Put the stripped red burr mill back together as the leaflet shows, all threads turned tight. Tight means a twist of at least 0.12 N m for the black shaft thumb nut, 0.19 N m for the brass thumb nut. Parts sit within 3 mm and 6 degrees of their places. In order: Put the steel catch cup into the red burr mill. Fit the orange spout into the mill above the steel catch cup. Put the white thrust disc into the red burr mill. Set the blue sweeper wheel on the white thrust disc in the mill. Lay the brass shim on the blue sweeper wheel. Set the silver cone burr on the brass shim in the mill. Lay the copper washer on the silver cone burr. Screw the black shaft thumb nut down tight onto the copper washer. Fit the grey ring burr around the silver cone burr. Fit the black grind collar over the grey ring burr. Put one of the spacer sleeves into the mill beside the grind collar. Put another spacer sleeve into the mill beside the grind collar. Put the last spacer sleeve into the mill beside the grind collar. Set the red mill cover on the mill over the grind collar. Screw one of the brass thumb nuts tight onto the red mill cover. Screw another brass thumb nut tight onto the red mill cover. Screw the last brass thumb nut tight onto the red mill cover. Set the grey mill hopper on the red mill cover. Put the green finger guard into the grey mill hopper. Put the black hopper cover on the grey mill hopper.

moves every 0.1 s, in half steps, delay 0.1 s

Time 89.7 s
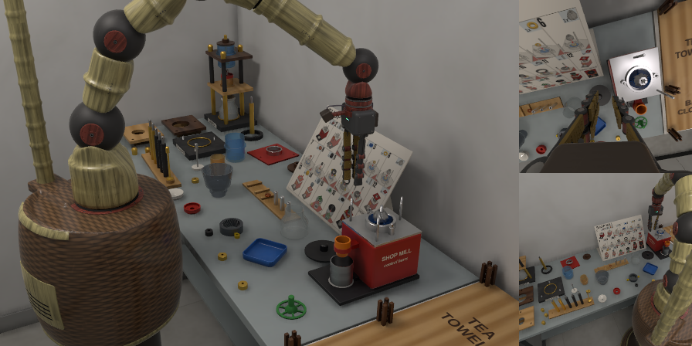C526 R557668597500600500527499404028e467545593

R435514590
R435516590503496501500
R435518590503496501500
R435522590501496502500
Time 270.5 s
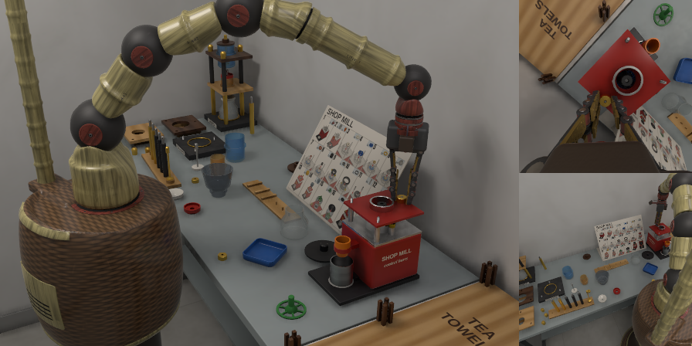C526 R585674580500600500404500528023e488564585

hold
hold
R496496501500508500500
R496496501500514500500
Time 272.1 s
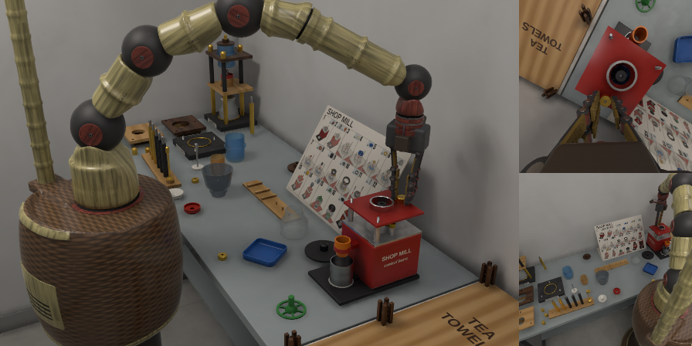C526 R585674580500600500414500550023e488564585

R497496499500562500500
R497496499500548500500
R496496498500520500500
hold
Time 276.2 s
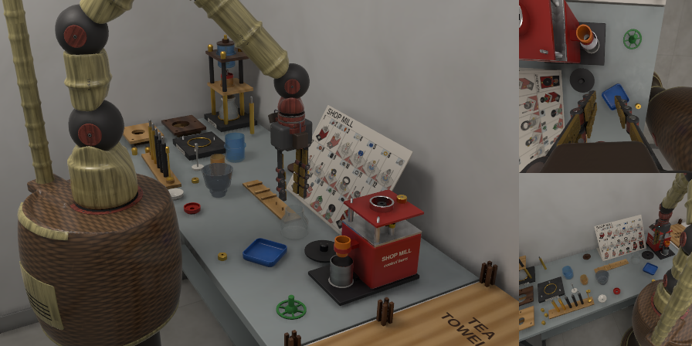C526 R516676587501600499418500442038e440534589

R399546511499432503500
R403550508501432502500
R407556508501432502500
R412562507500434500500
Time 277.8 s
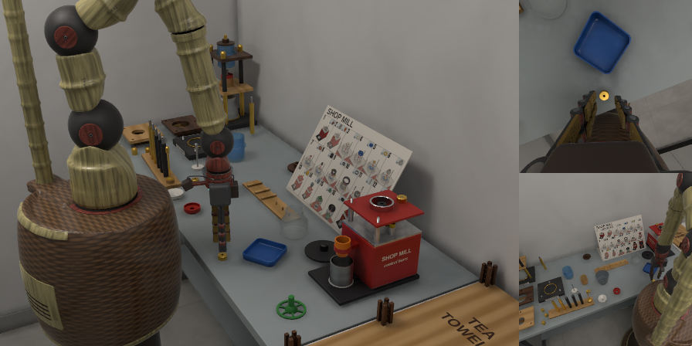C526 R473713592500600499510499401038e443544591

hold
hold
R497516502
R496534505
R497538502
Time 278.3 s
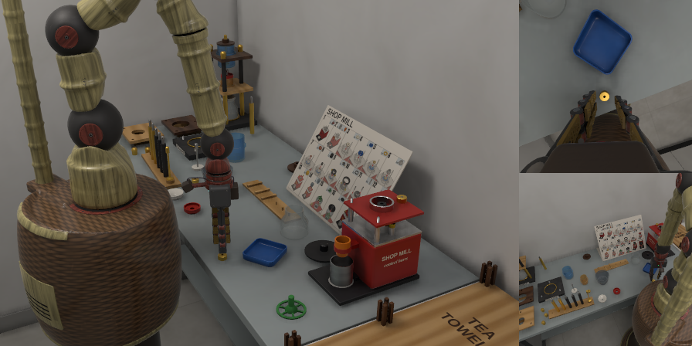C526 R473714592500600499510499401038e445545592

R500528500502500499500
R499518498
R497510499502500499480
R497504499
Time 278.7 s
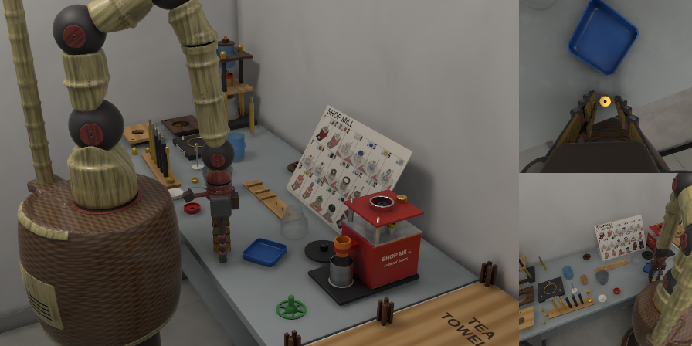C526 R473721593500600500510500401038e451550592

hold
hold
hold
hold
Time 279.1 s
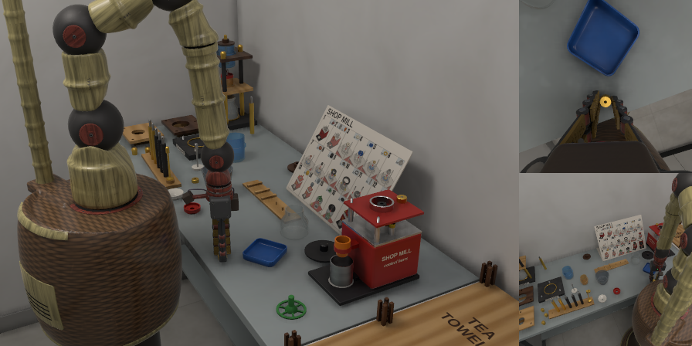C526 R473722593500600500510500401024e452551592

hold
R497498499500500500492
hold
hold
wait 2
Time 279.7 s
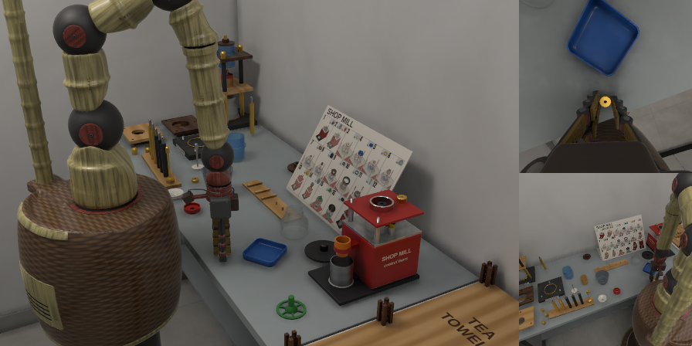C526 R473722593500600500510500401023e452551592

R498500501500500500504
hold
hold
hold
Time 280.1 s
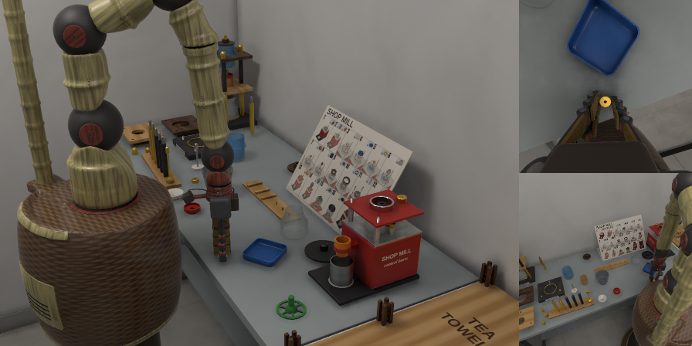C526 R473722593500600500510500401023e452551592

hold
hold
hold
R502484499500498500500
R508466495500494500500
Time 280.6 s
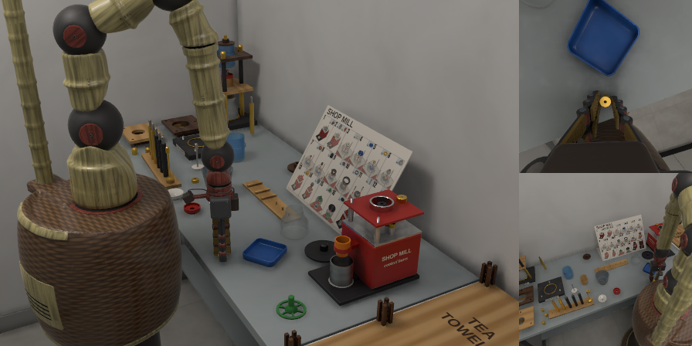C526 R473722593500600500510500401023e452551592

R522442490500486500500
R535426484500474500500
R551418479500458500500
R564420473500446500500
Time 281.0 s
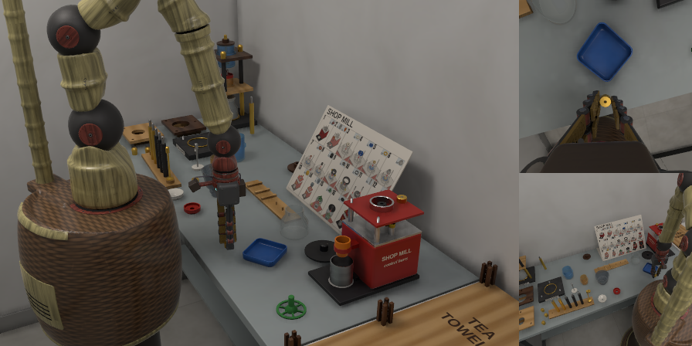C526 R478712591500600500521500402023e444544590

R574426471498436501500
R577430469498430501500
R581434466500428500500
R582436465499428498500
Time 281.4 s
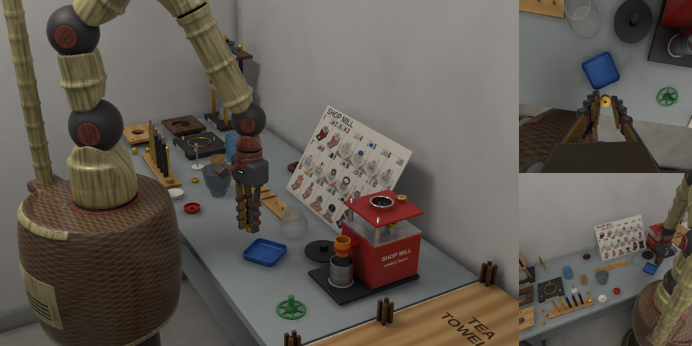C526 R493696585499600500562500421023e440537588

R582440465499426498500
R584442467499426498500
R584444467500428500500
R585446466499428498500
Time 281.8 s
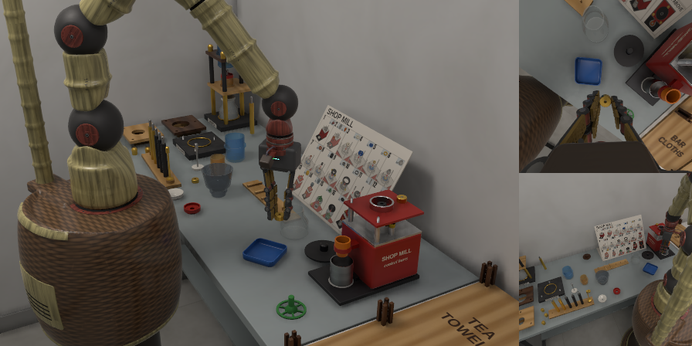C526 R513682577500600500595501470023e442536585

R587448465499428498500
R587450465499428498500
R587454465501428497500
R589458464501426497500
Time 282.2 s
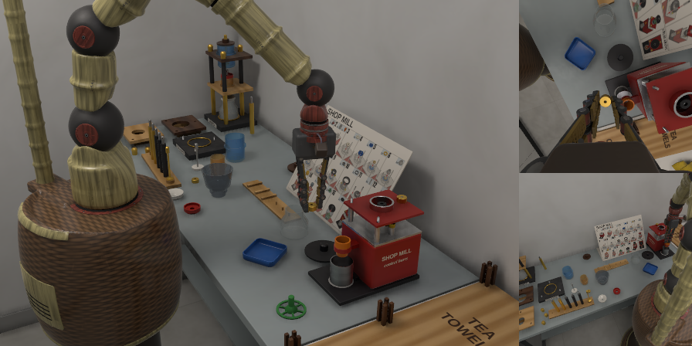C526 R532672569499600500597501522023e450537582

R590462463499428498500
R590466463499430498500
R591476464499438498500
R585488466501448497500
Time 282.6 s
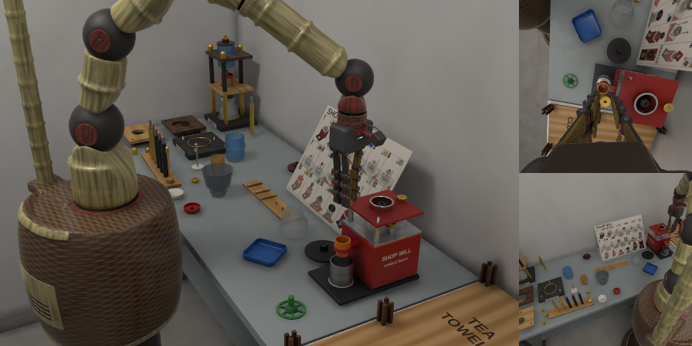C526 R552665561499600500573501568023e461542579

R570504471501462497500
R550514477499476498500
R527518487499488498500
R511516495
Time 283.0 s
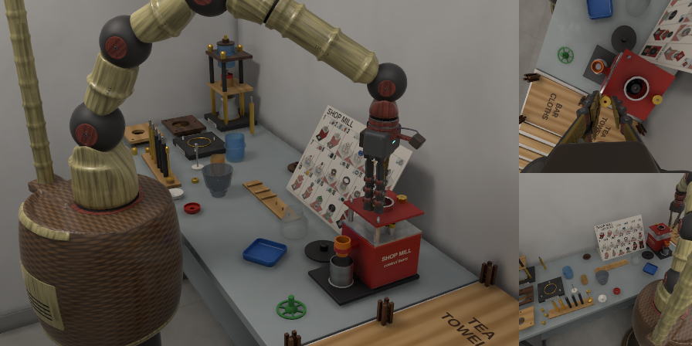C526 R566667555499600500554501584023e473550575

R500508500
hold
hold
hold
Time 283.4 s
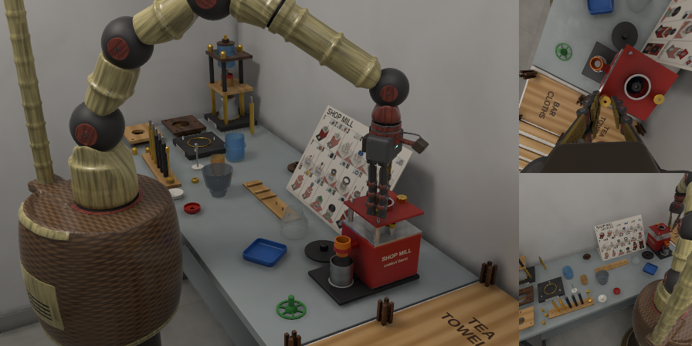C526 R567669555500600500554500584023e475552575

hold
hold
R497496499
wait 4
R496494501
hold
hold
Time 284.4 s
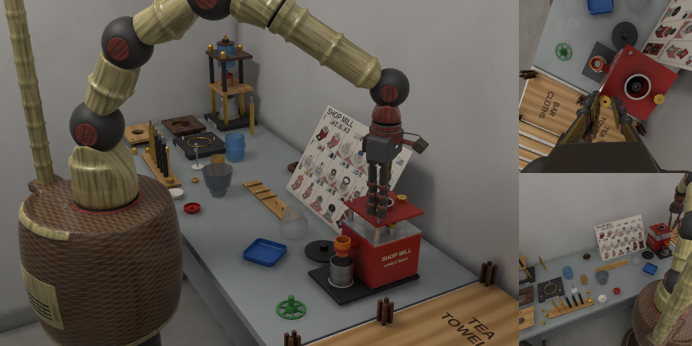C526 R567669555500600500554500584023e475552575

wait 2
R496498501
R494498502
R494502502
R496504501
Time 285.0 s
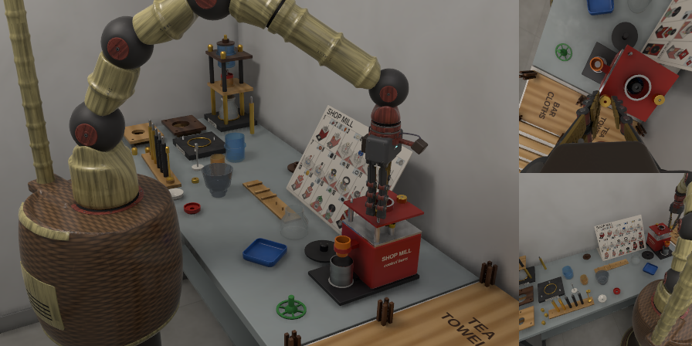C526 R567669555500600500554500584023e475552575

R497506499
R497506499
R497506499
R497506499
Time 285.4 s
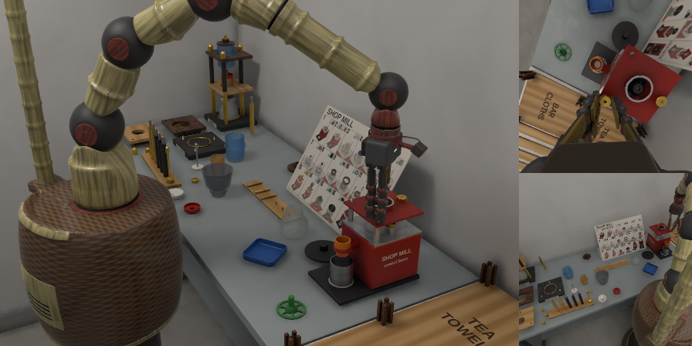C526 R567671555500600500554500584023e475553575

R497504499
R497504499
hold
R496498501
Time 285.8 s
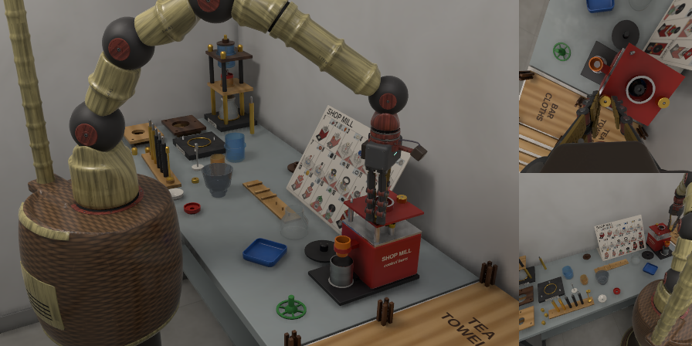C526 R567673556500600500554500584023e476554575

R497496499
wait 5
R497496499500544500500
R497496499500590500500
R497496499500610500500
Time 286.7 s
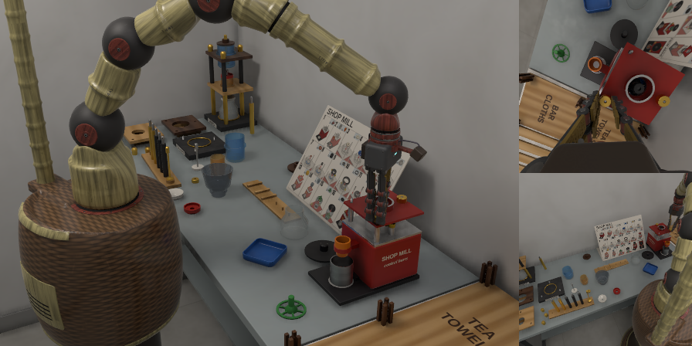C526 R567673556500600500563500577023e476554575

R496496498500610500500
R496496498500610500500
R496496498499610498500
R496496498500612500500
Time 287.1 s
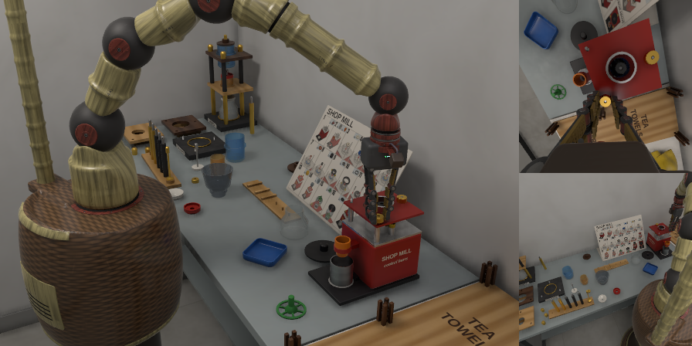C526 R567673555500600500600500508023e476554574

R494496499500612500500
R494496499500612500500
R494496499500610500500
R494496499500610500500
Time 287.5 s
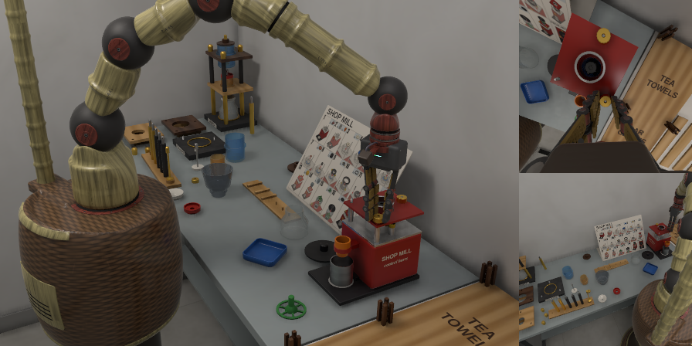C526 R567673555500600500574500433023e476554574

R494496499500612500500
R494496499500612500500
R493496500500610500500
R493496500501610502500
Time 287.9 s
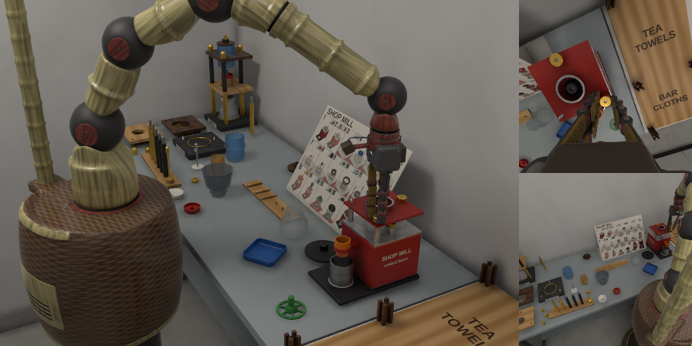C526 R567673555501600500502500400023e476554574

R494496502501612502500
R494496502500612500500
R494496502500612500500
R494496502500610500500
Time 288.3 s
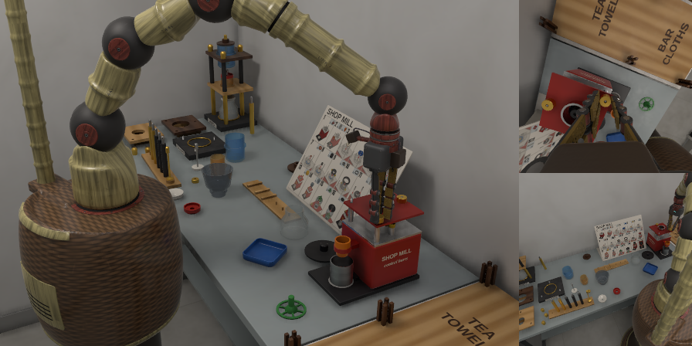C526 R567673555501600500429500430023e476553575

R494496502501610502500
R496496501500612500500
R497496502500612500500
R497496502500610500500
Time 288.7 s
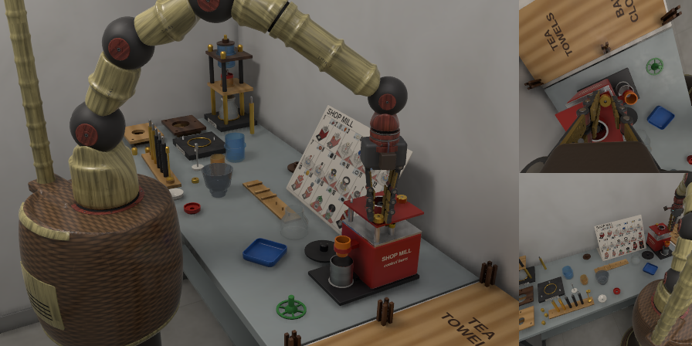C526 R567673555500600500400500493023e476554575

R497496502500610500500
R497496502500612500500
R497496502500612500510
R497496502500612500507
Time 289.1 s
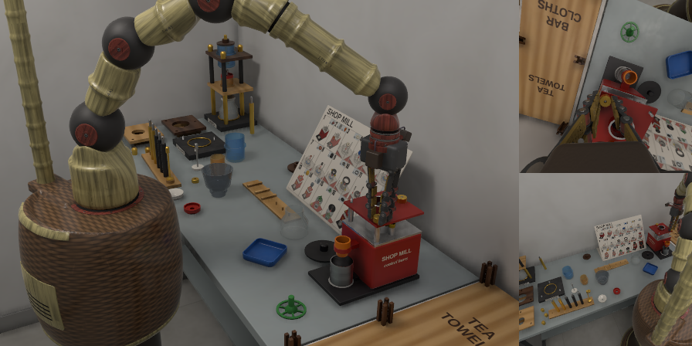C526 R567673556500600499434500575023e476554575

R496496501500596500500
R496496501500520500500
R496496501500436500500
R497496499502394499500
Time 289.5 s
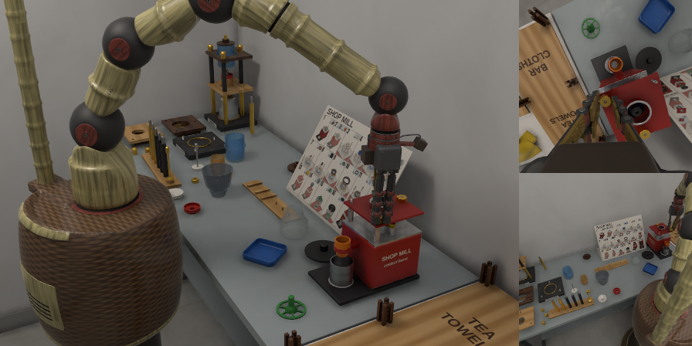C526 R567673556500600500488500599025e476554575

R497498499502386499500
R497498499500386500500
R496496501500386500500
R496494501500386500500
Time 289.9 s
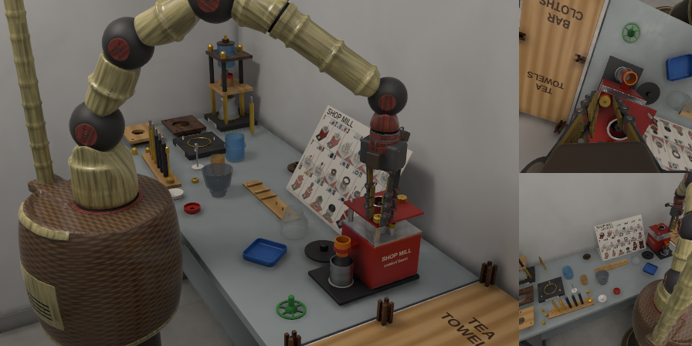C526 R567674556500600500424500565030e476554575

R494496499500386500500
R497496499500386500500
R497496499500386500500
R497496499500386500500
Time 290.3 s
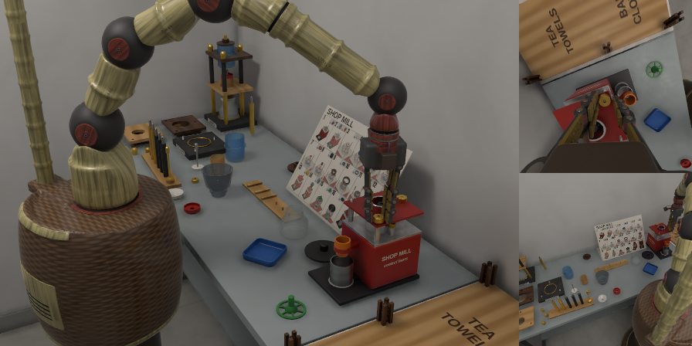C526 R566673556500600500403500477030e476554575

R496496498500386500500
R497496499502386499500
R497496499502386499500
R497496499500386500500
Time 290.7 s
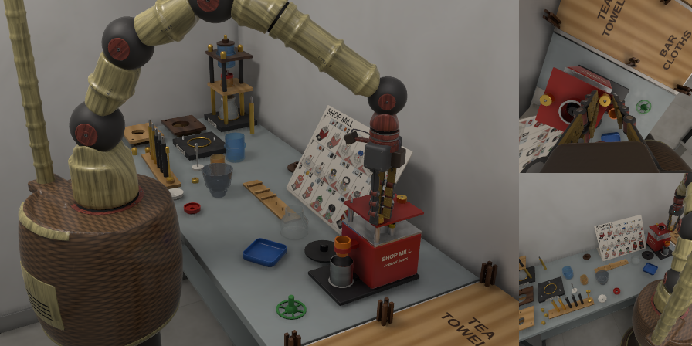C526 R566673555500600500452500412030e476554575

R497496499500386500500
R497496499500386500500
R497496499500386500500
R497496499499386498500
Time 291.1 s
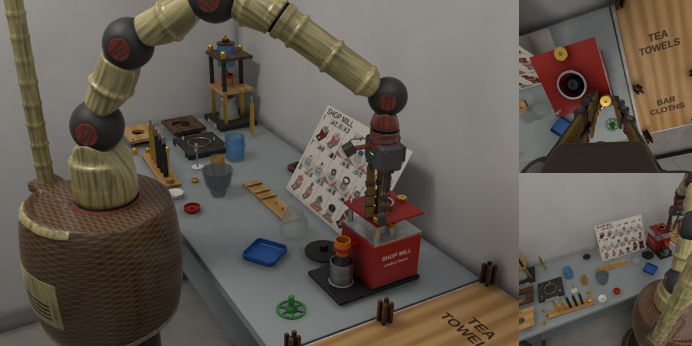C526 R566673555500600500533500406030e476554574

R498496501499386498500
R498496501500386500500
R498496501500386500500
R497498499500386500500
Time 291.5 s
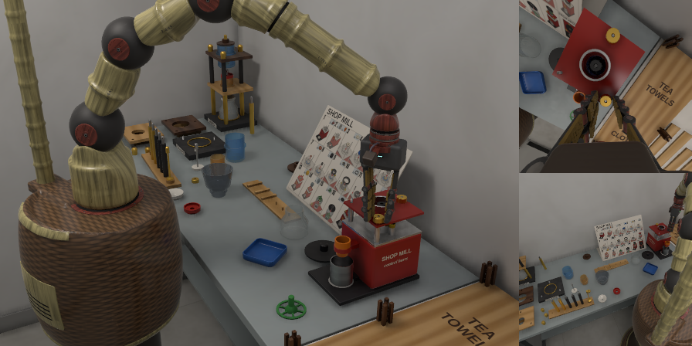C526 R567673555500600500592500461030e476554575

R496496501500386500500
R496496501500388500500
R497496502500388500488
R498496501500386500500
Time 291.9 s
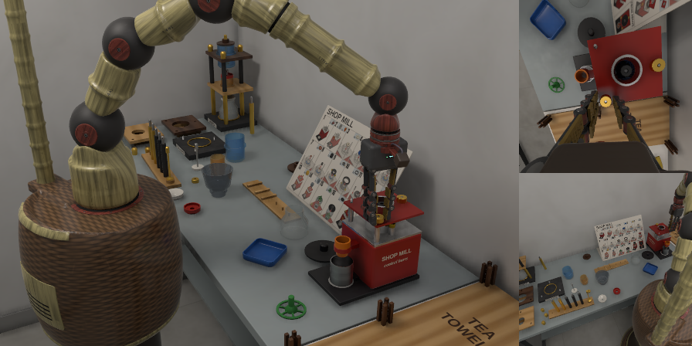C526 R567673555500600500591500542030e476554575

R497496499500392500500
R497496499502432499500
R496496501
R496496501500496500500
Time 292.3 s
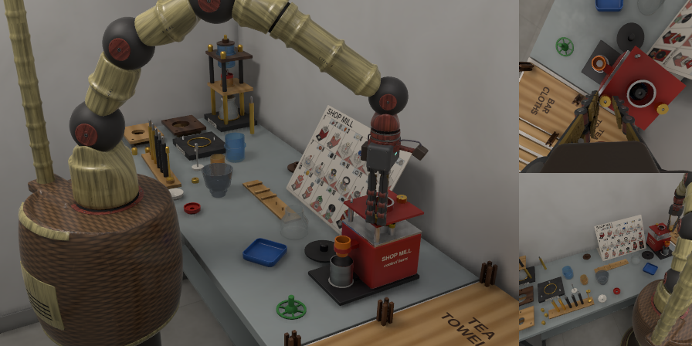C526 R567674556500600500542500591025e476554575

hold
hold
R496496501500500500492
hold
hold
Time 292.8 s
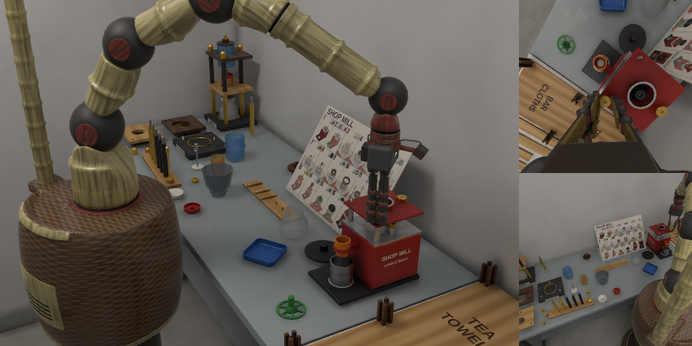C526 R567674556500600500540500592023e476554575

R497496499500548500500
R497496499500594500500
R497496499500612500504
R497496499500614500500
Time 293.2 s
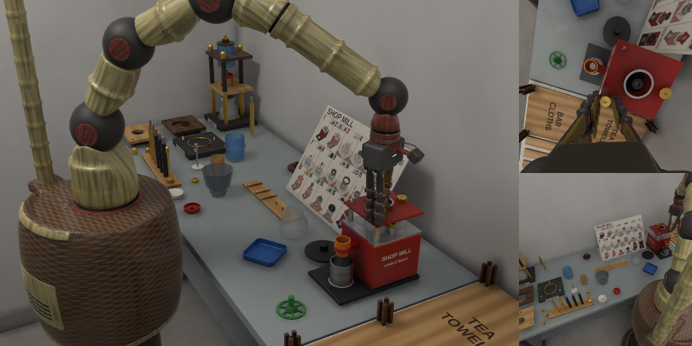C526 R567674556500600500568500573023e476554575

R497496499500614500500
R497496499500614500500
R497496499500614500500
R497496499500614500500
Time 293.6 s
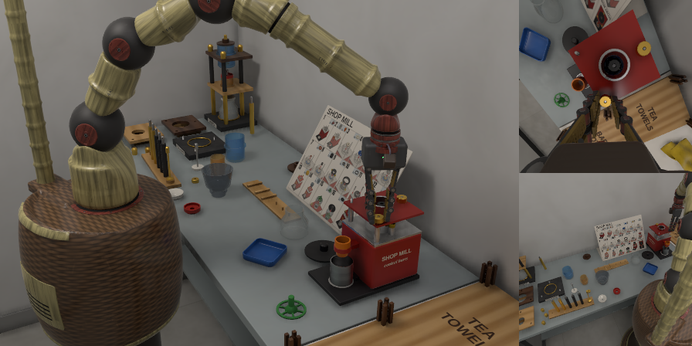C526 R567674555500600500599500489023e476554574

R497496499500614500500
R497496499500614500500
R497496499500614500500
R497496499500614500500
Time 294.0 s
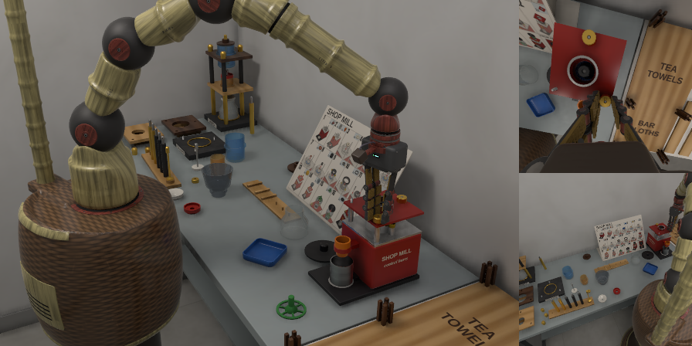C526 R567674555500600500567500426023e476554574

R497496499500614500500
R497496499500614500500
R497496499500614500500
R497496499500614500500
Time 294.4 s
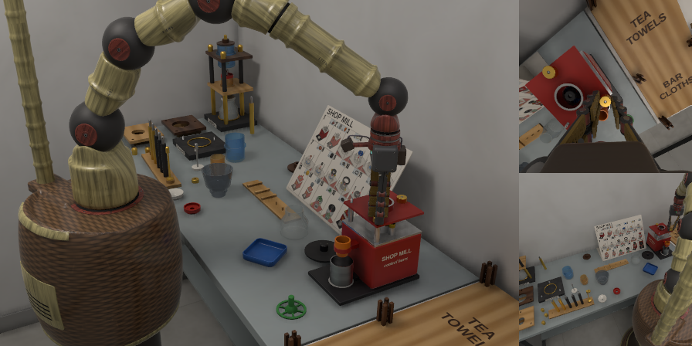C526 R567674555500600500490500401023e476554574

R497496499500614500500
R496496501500616500500
R496496501500616500500
R496496501498614501500
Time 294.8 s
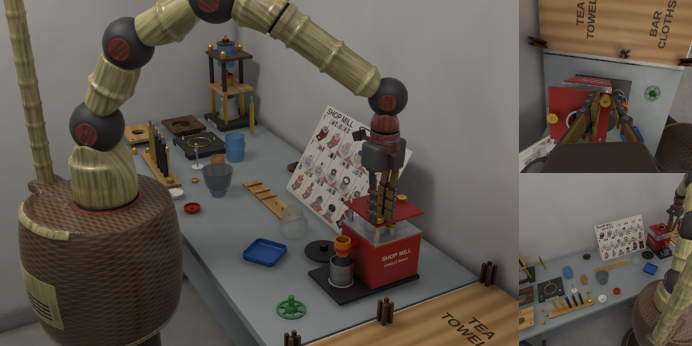C526 R567674555500600500413500450023e476554574

R497496499498614501500
R497496499500614500500
R497496499500614500500
R497496499500614500500
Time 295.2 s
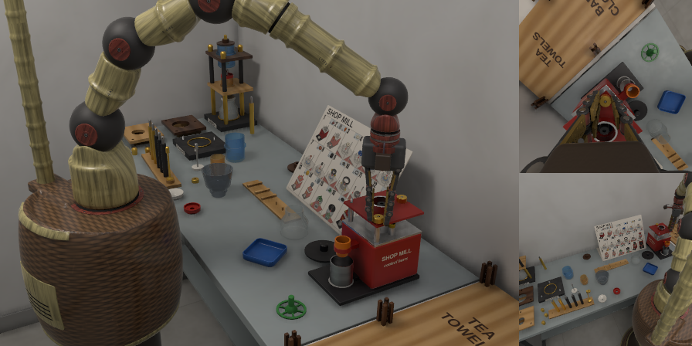C526 R567674555500600500405500531023e476554574

R497496499499614498500
R497496499499614498510
R497496499500614500507
R497496499500598500500
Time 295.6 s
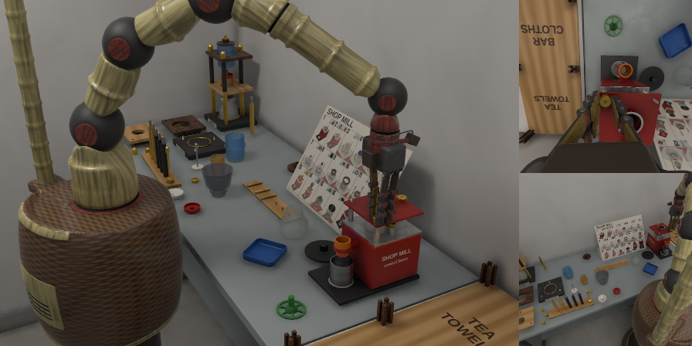C526 R567674555500600500459500591023e476554574

R497496499500522500500
R497496499500438500500
R496496501500394500500
R496496501499386498500
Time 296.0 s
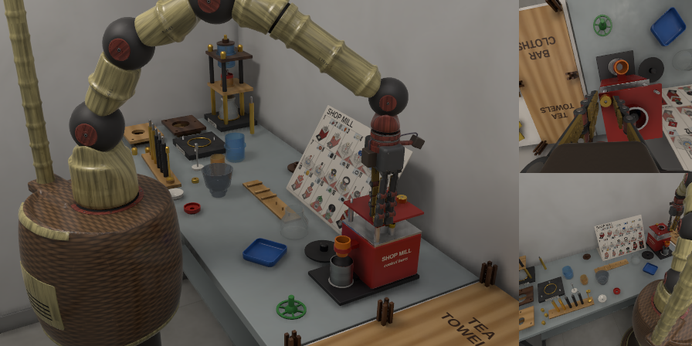C526 R567674555500600500457500590030e476554574

R496496501499386498500
R496496501500386500500
R497496499500386500500
R497496499500386500500
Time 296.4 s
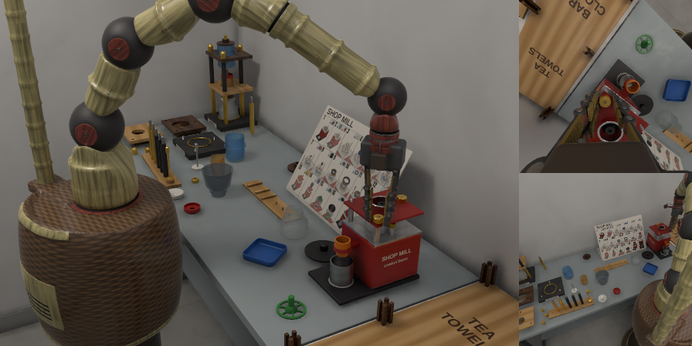C526 R567674555500600500404500529030e476554575

R497496499500386500500
R497496499500386500500
R497496499500386500500
R497496499500386500500
